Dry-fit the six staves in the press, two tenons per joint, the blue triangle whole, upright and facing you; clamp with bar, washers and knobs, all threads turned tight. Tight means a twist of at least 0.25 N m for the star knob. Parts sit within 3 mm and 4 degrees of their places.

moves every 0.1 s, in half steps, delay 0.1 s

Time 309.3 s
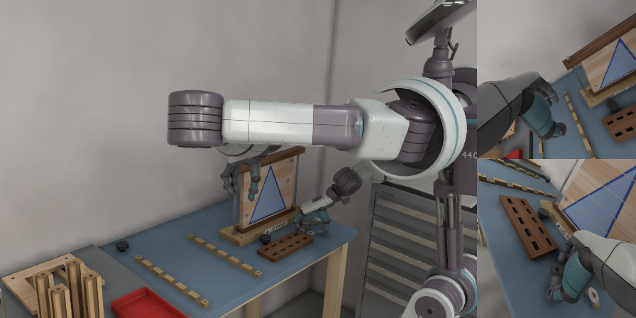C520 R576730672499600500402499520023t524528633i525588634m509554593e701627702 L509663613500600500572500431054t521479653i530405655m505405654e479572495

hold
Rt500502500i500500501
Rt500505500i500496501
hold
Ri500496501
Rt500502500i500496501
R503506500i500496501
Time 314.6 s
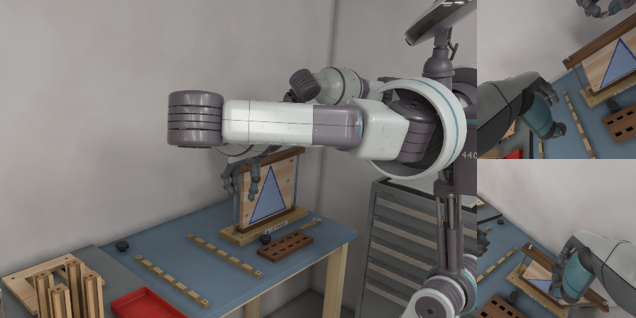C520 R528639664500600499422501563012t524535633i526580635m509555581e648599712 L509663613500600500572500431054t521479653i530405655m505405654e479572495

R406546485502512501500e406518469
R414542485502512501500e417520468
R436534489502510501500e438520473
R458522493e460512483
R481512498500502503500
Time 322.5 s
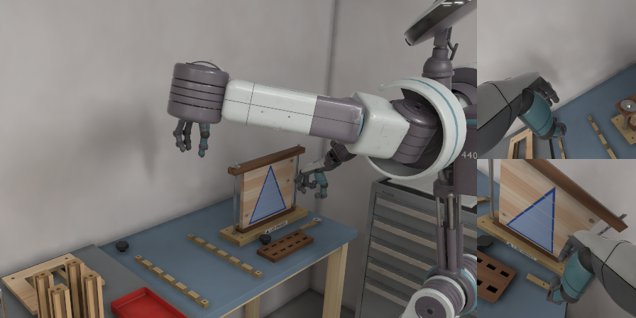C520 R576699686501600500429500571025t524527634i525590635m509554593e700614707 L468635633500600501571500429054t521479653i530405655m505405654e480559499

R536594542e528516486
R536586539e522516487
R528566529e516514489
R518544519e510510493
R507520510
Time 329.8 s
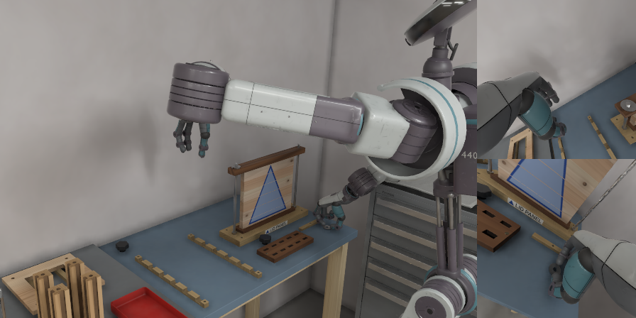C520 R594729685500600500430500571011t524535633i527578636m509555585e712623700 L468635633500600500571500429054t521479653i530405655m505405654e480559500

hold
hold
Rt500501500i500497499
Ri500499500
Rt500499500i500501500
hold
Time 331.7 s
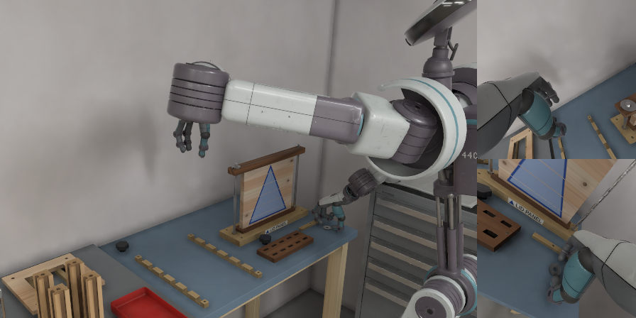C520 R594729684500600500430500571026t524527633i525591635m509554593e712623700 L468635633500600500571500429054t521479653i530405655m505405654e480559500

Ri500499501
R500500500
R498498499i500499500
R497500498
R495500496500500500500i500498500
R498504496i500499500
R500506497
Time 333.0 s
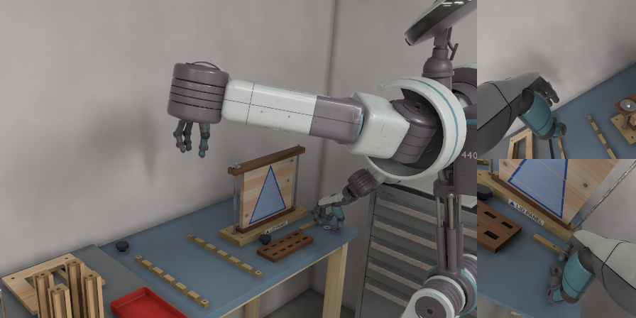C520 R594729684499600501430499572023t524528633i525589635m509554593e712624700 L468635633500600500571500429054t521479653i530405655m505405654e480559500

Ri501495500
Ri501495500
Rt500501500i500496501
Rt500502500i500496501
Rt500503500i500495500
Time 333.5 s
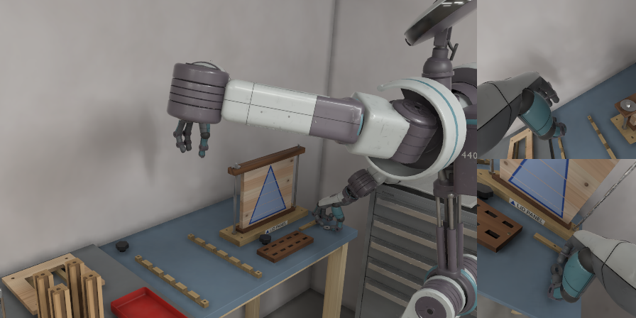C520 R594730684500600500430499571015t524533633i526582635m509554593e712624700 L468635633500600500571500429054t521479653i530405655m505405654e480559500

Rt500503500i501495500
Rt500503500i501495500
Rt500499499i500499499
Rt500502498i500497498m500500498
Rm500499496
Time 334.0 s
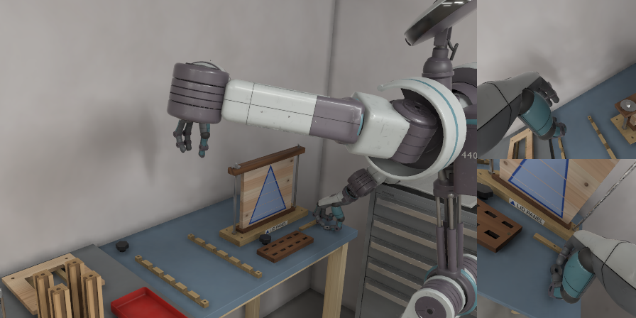C520 R594730684500600500430500571012t524534633i526578635m509554593e711624700 L468635633500600500571500429054t521479653i530405655m505405654e480559500

Rt500504499
Ri501496499m500500496
Rm500500496
Rm500500496
R500498500m500500496
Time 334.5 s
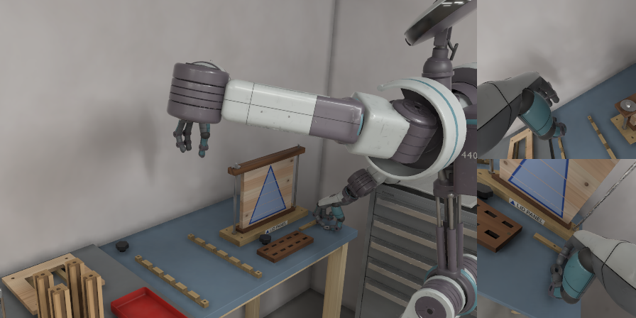C520 R594730684500600500430500571011t524535633i526579636m509554586e711624700 L468635633500600500571500429054t521479653i530405655m505405654e480559500

R500492500
R500486500m500501497
R500482500
R500482500
R500482500
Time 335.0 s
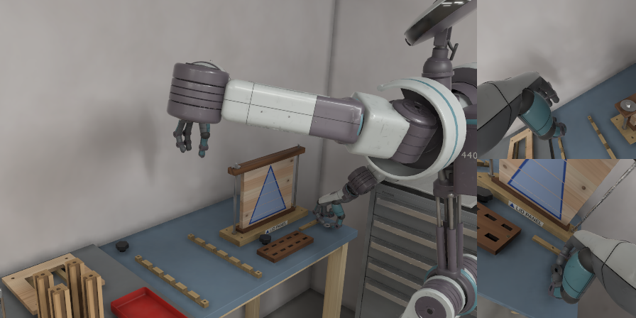C520 R594727684500600500430500571012t524535634i526579636m509555582e712623700 L468635633500600500571500429054t521479653i530405655m505405654e480559500

R500486500
hold
hold
hold
R500492500t501510496i502489495m500500501 L513500500
R500480500t502520491i503480489e501486506 L527500500
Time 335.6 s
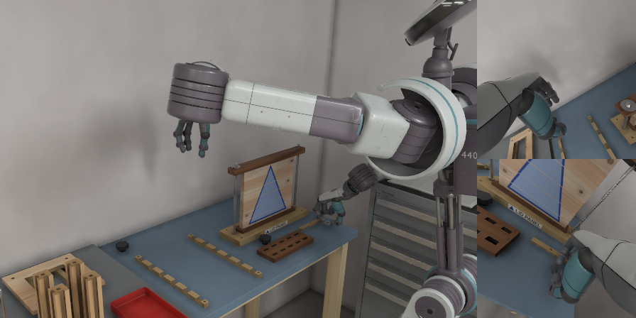C520 R594724684500600500430500571012t524535634i526579636m509555582e713621700 L468635633500600500571500429054t521479653i530405655m505405654e480559500

R498462503t503529484i505472482m500500499e505476506 L550500500
R494444508t503530484i506472482e508472506 L570500500
R490422517t503532483i506471482m500501497e510464507 L586498502
R486410522e508460509 L596504502
R481398528e508456509 L599502502
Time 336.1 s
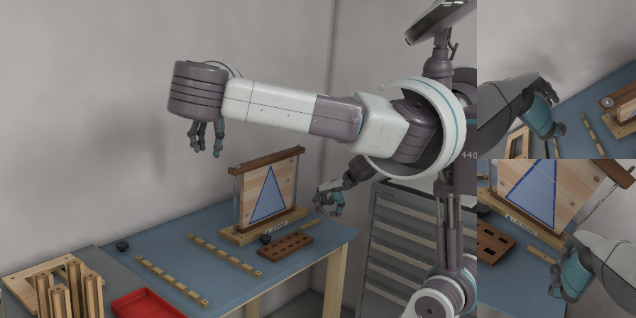C520 R593713685500600500430500571011t525534635i527577636m509555581e714615701 L482635633500600501571501429054t521479653i530405655m505405654e480558502

R478396529e506456509 L596500502
R478396529e503458510 L589502502
R479394532e501458508 L579500502
R479392532 L559500502
R477392530 L540498500
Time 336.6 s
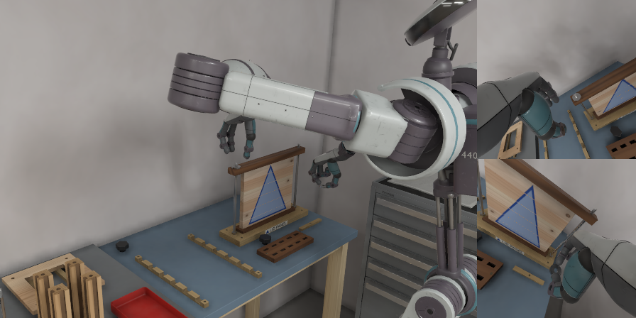C520 R587685693500600500430500572012t525535635i527577636m509556579e716604704 L506635633500600501571501429054t521479653i530405655m505405654e479555510

R478398529 L518504499
R477398530
R477406530e490466510
R480416530 L500500500
R480426530
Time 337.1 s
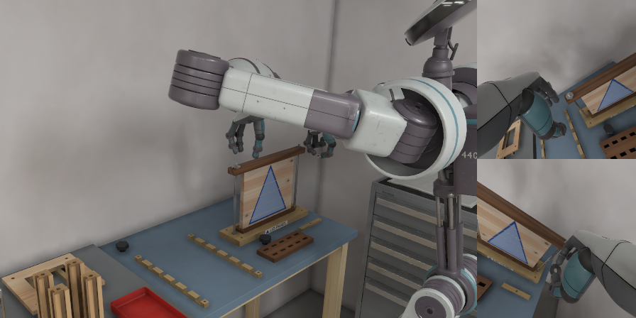C520 R582658701500600500430500572012t525535635i527577636m509556579e715596706 L511635633500600500571500429054t521479653i530405655m505405654e479555513

R479438532t503532481m500500499
R477454530
R479468532
R479484532
R478494533
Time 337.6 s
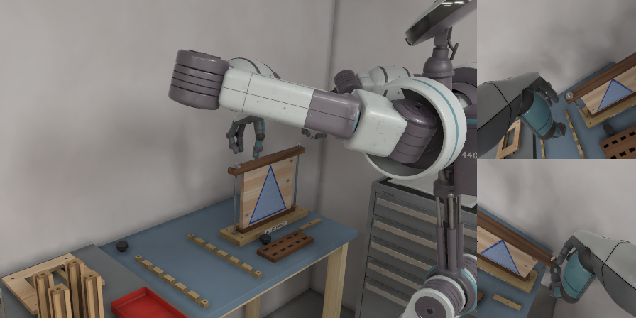C520 R576644709500600500430500572012t525535635i527577636m509556579e710592708 L512635633500600500571500429054t521479653i530405655m505405654e479555513

R476504532
R478512533
R478518533e484502505
R480522530
R483522522
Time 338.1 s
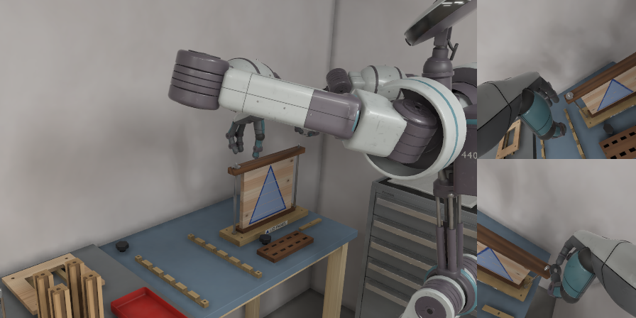C520 R570645718500600500430500572012t525535635i527577636m509556579e705593709 L512635633500600500571500429054t521479653i530405655m505405654e479555513

R492524514500498500500
R495514506
hold
hold
hold
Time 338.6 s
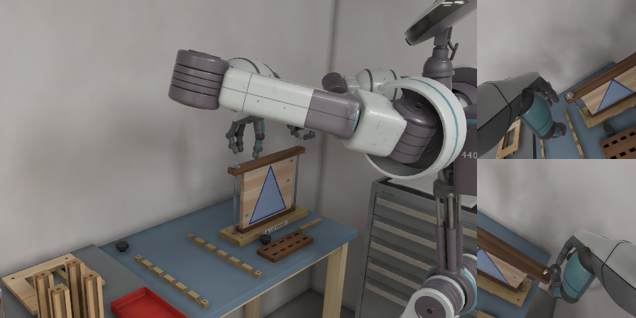C520 R567649721500600500429500571012t525535635i527577636m509556579e703594710 L512635633500600500571500429054t521479653i530405655m505405654e480554513

hold
hold
R495504496500500497500
R490506493498500496500
R487510488498500493500
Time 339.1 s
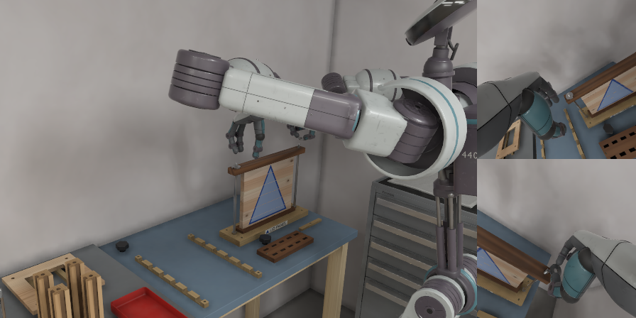C520 R567650721501600500429501571012t525535635i527577636m509556579e702594710 L512635633500600500571500429054t521479653i530405655m505405654e480554513

R488512489498500493500
R492512494499500494500
R497510498
R500506500
hold
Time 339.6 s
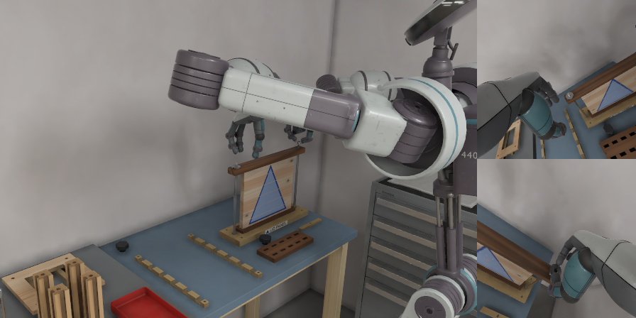C520 R565653719506600499430505571012t525535635i527577636m509556579e697595711 L511635633500600500571500429054t521479653i530405655m505405654e480554513

hold
Rt503532480i505472483
hold
R500500500497500500500
hold
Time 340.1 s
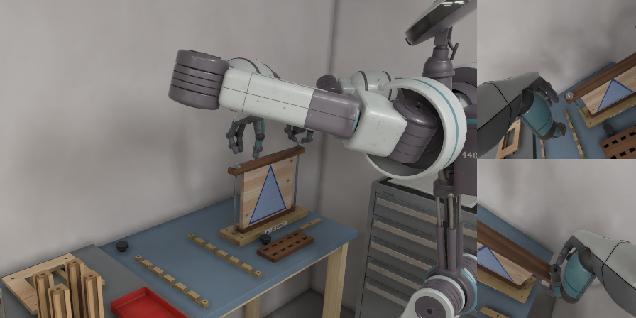C520 R565653719505600498430505571011t525535635i527578637m509556579e697595711 L512635633500600500571500429054t521479653i530405655m505405654e480554513

R500500500
R500502500i506471481
hold
R500504500
R500504500
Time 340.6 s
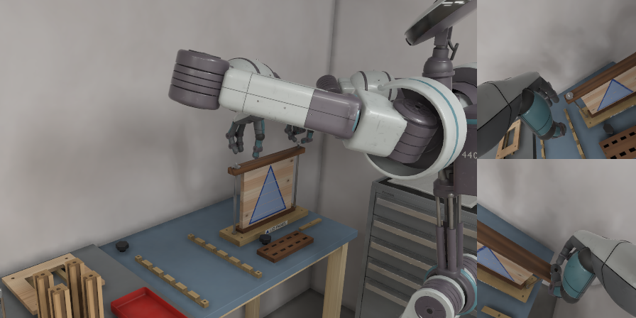C520 R565653719505600497430506571011t525536634i526579637m509556579e697596711 L512635633500600500571500429054t521479653i530405655m505405654e480554513

R500506500
R500508500
R500512500
R500512500
R500510500
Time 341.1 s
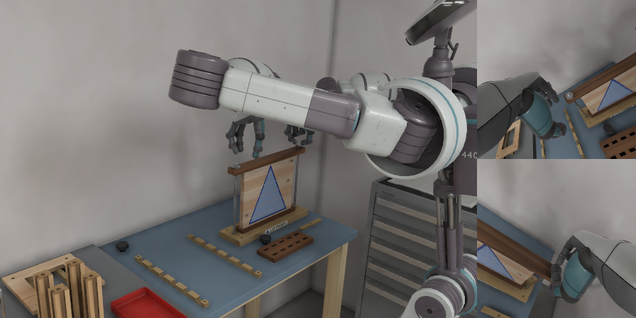C520 R565655719505600497430506571011t525536634i526579637m509556579e697596711 L512635633500600500571500429054t521479653i530405655m505405654e480554513

R500506500
Ri507470480
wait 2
R500502500t501517492i503483491
R500504500t500501500i500499500
R500504500t500499500i500501500
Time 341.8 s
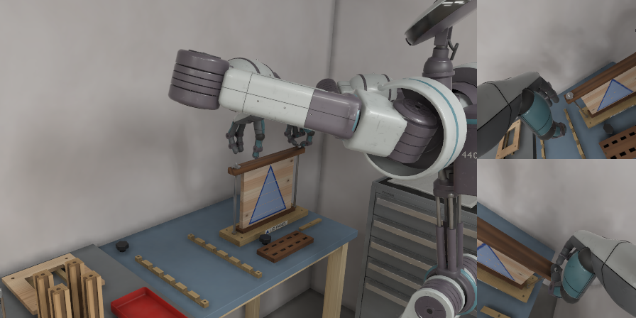C520 R565656719505600497430506571011t525536634i526578637m509556579e697597711 L512635633500600500571500429054t521479653i530405655m505405654e480554513

hold
R500490500t500498500i500502500
R501478498t500497499i500504499m500499505
R511458496499500502500t500495499i500506498m500498509e510478500
R523446490t499493500i499508498m500498509
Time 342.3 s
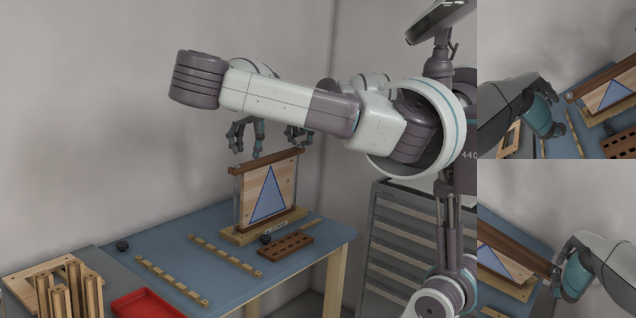C520 R565655719505600497430505571014t525534634i526581637m509555579e697596711 L512635633500600500571500429054t521479653i530405655m505405654e480554513

R544438481502500504500t500492501i499508499m500500508
R566442469t499495500m500501506
R579448464502500504500t500498499
R579456464502500504500
R563468472502500504500
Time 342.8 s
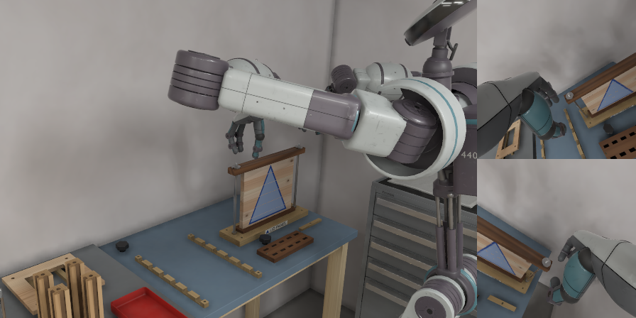C520 R578640713502600499429502571026t524526634i525590635m509555592e712590707 L512635633500600501571500429054t521479653i530405655m505405654e479555513

R540480483
R516492492
R504498498
hold
hold
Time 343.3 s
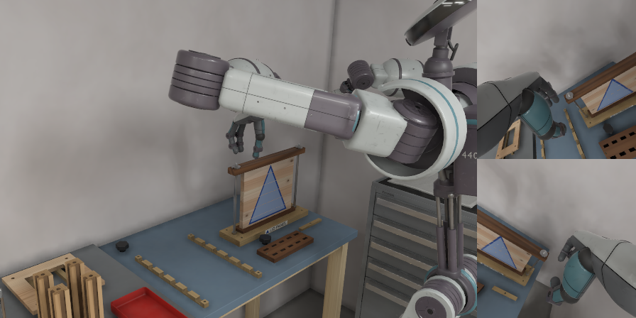C520 R587635709500600500429500571027t524526633i525591635m509555592e722588703 L512635633500600500571500429054t521479653i530405655m505405654e479555513

R500500500
Rt500498504i499504506m500500505
Rt500488515i500516516m499502525
Rt501473520i502530518m497527551
Rt498466514i504529511m497566554
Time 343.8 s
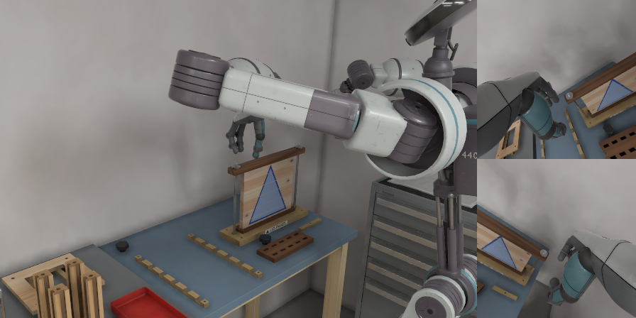C520 R587635709500600500429500571033t524522639i524597644m509554601e722588703 L512635633500600500571500429054t521479653i530405655m505405654e479555513

Rt498474504i506521502m499564534
Rt497487499m500546511
Rt498495499i502503499m500521500
hold
hold
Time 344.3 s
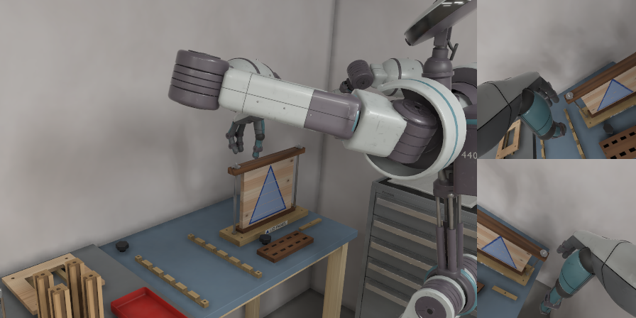C520 R587635709500600500429500571119t522487652i530628654m506626655e722588703 L512635633500600500571500429054t521479653i530405655m505405654e479555513

L487510500500504500500
L473520500500506500500
L448538499500510500500
L430552497500512500500e496532465
L417562498500514500500e496536462
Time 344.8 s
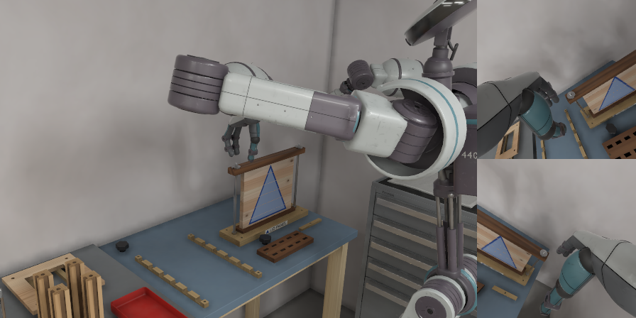C520 R587635709500600500429500571119t521486652i530626655m506630655e722588703 L506639633500600500567500426054t521479653i530405655m505405654e479558510

L413564500502516501500e498534466
L408568499502516501500e499534472
L408566499502518501500e498530479
L410568497500518500500e498530486
L410568500500516500500e496528495
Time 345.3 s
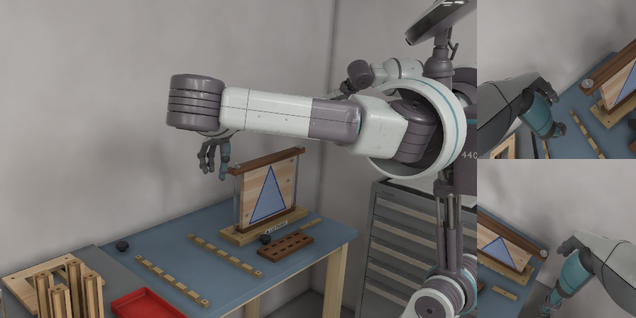C520 R587635709500600500429500571119t521486652i530626655m506630655e722588703 L484656633500600500556500417054t521479653i530405655m505405654e478566503

L409564502503516500500e498522503
L410568500502516501500e496522509
L411566498502516501500e496520515
L413566500502516501500e496524522
L410566500502516501500e496544519
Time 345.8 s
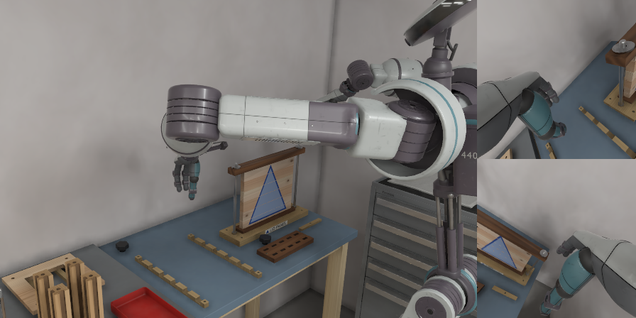C520 R587635709500600500429500571119t521486652i530626655m506630655e722588703 L461674633501600500543499410054t521479653i530405655m505405654e477572504

L411570498502516501500e495552524
L411570498502516501500e496554529
L410564500502516501500
L411566498500516500500
L411570498499516502500
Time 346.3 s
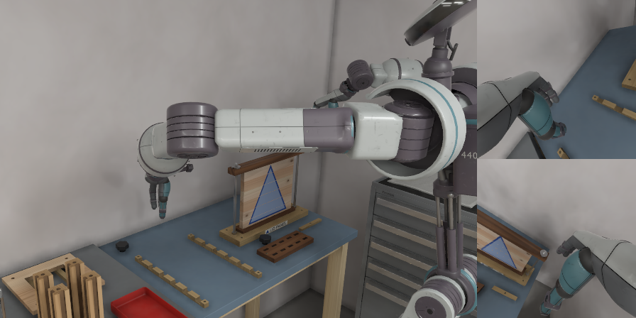C520 R587635709500600500429500571119t521486652i530626655m506630655e722588703 L437691633501600500528500404054t521479653i530405655m505405654e476585512

L410568497500516503500
L413568500500518503500
L418566499500516503500
L427560500500514503500
L444544498500510503500
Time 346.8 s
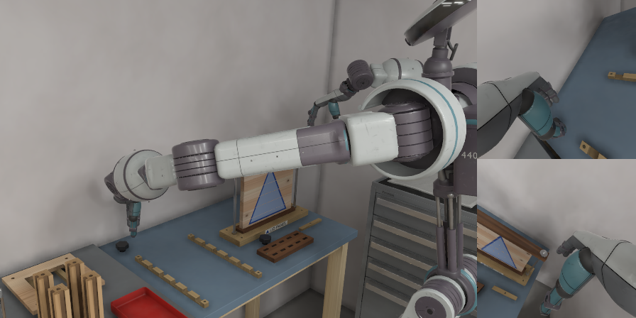C520 R587635709500600500429500571119t521486652i530626655m506630655e722588703 L415708632501600500514500401054t521479653i530405655m505405654e479610526

L464530501499508502500
L482514501
hold
hold
hold
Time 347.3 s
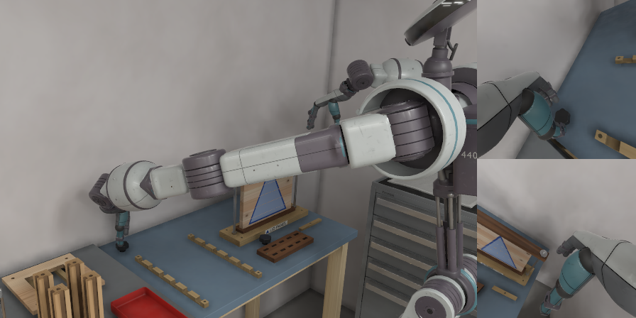C520 R587635709500600500429500571119t521486652i530626655m506630655e722588703 L406715632501600500508500400054t521479653i530405655m505405654e484619540

L501514498
L504530498
L504540498
L500534500500498503500
L499518502
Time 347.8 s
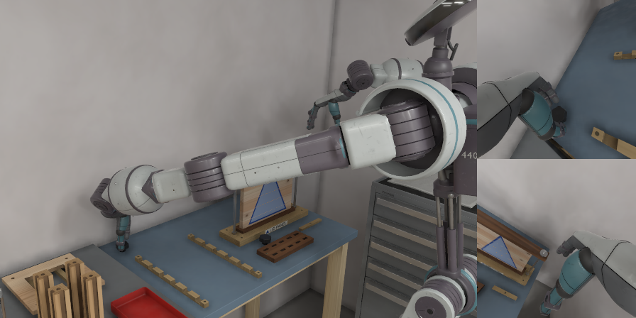C520 R587635709500600500429500571119t521486652i530626655m506630655e722588703 L406720632501600500508500400054t521479653i530405655m505405654e485622542

hold
hold
L501502498
hold
hold
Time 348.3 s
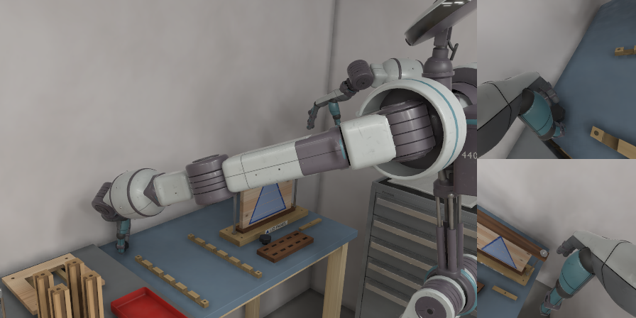C520 R587635709500600500429500571119t521486652i530626655m506630655e722588703 L406723632499600500509500400054t521479653i530405655m505405654e486624543

Lt500495500i500504500m501503500
Lt500491500i500507500m501506500
Lt500489500i500510500m500509500
Lt500496500i500505500m500509500
Lt500497500i500505500m500504500
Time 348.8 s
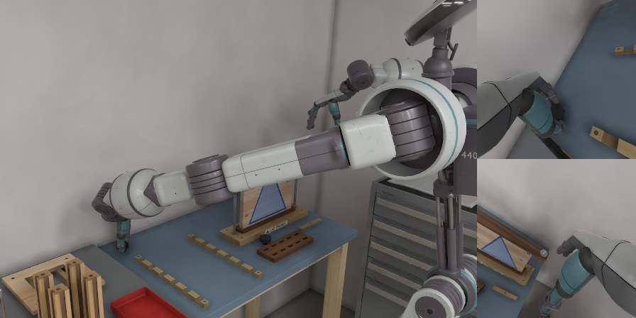C520 R587635709500600500429500571119t521486652i530626655m506630655e722588703 L406723632499600500509500400040t521472653i530411655m506411654e486624542

Lt500497499m500499500
Lt501486497i500508498m500502499
Lt502477494i500513496m500506498
L500494500t503475493i500516495m500508497e498490503
L499482502i500517495m500509497e492482497
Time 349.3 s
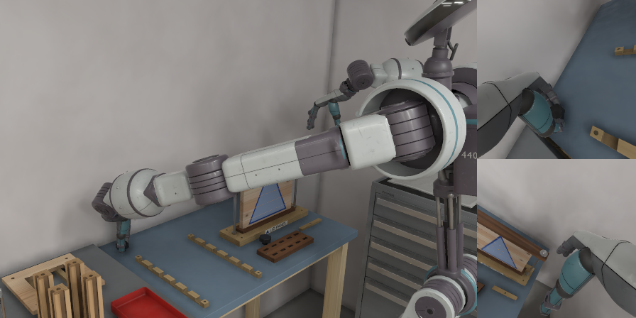C520 R587635709500600500429500571119t521486652i530626655m506630655e722588703 L406723632499600500509500400034t521469653i530414654m506413654e486624542

L500462503e484472478
L507448500m501508498e477462458
L518430506500494500500t503476493e473444440
L535420514501488498500e472428431
L554420518501484498500e473418432
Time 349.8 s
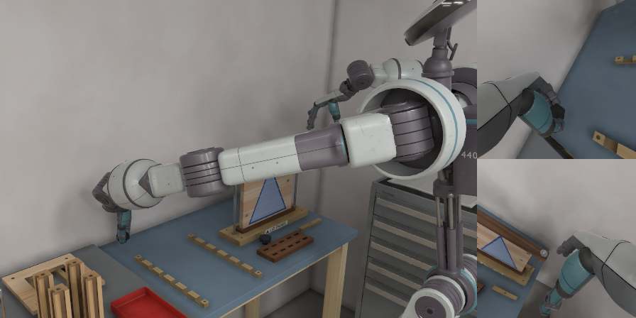C520 R587635709500600500429500571119t521486652i530626655m506630655e722588703 L408713632499600500510500401033t521468653i530415654m506414654e481615534

L567424520501482498500e479410442
L574420525501480498500
L576420525501478498500
L578426523500478497500
L576422525500478497500
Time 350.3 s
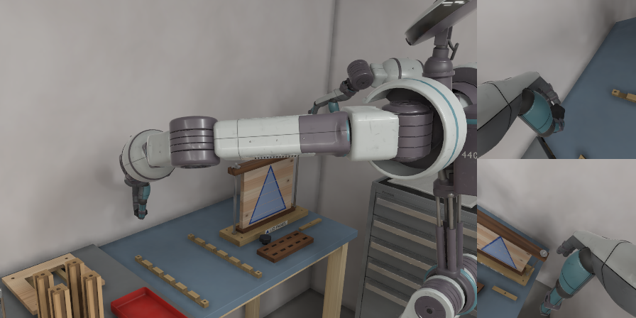C520 R587635709500600500429500571119t521486652i530626655m506630655e722587703 L425692638499600500527501404033t521468653i530415654m506414654e476590521

L574420525500478497500e500430487
L575424524500478497500e502452484
L575426524500478497500
L574418528501478498500
L575422524500478500500
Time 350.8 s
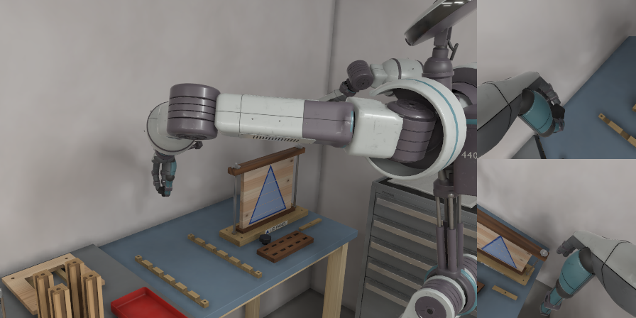C520 R587635709500600500429500571119t521486652i530626655m506630655e722588703 L444672644500600500546500411033t521468653i530415654m506414654e476573517

L575426524498478499500e504460508
L575422526500478497500e505456516
L576424525500478497500e506458522
L579432522500478500500e506462525
L585446516498478499500e507466530
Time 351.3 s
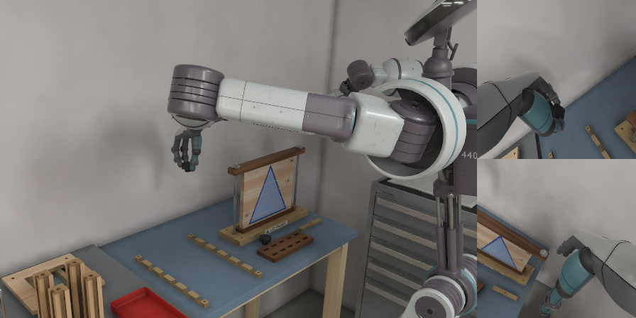C520 R587635709500600500429500571119t521486652i530626655m506630655e722588703 L464652650500600501563501422033t521468653i530415654m506414654e478562519

L593464510498478499500e508472533
L600482503498478499500e507478538
L604496498498478499500e506484542
L602502497498480499500e507488548
L584500498500484500500e508488543
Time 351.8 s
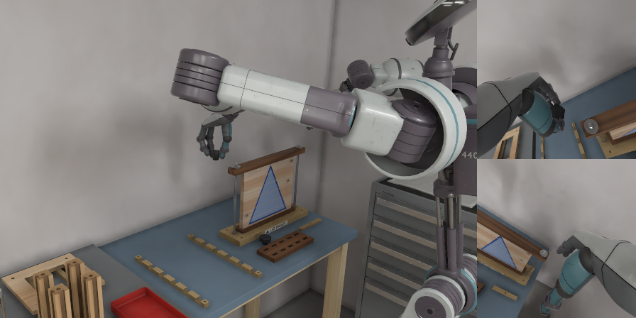C520 R587636709500600500429500571119t521486652i530626655m506630655e722588703 L488644652500600501578500437033t521468653i530415654m506414654e479556528

L558500499498488499500
L534502498498494499500t504476494
hold
L503502500
L500500500498500499500
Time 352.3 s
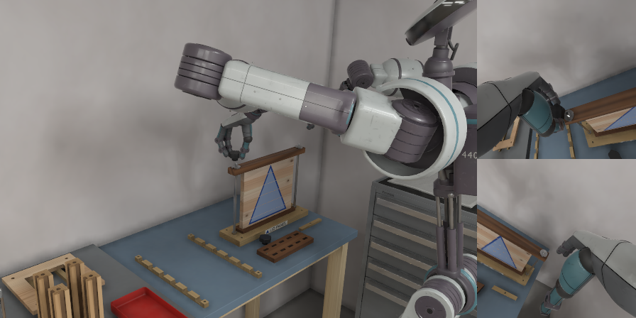C520 R587635709500600500429500571119t521486652i530626655m506630655e722588703 L502643652500600501583501444033t522469653i530415654m506414654e480554535

hold
hold
L508508516497500500500
L512514527496500502500
L510516523
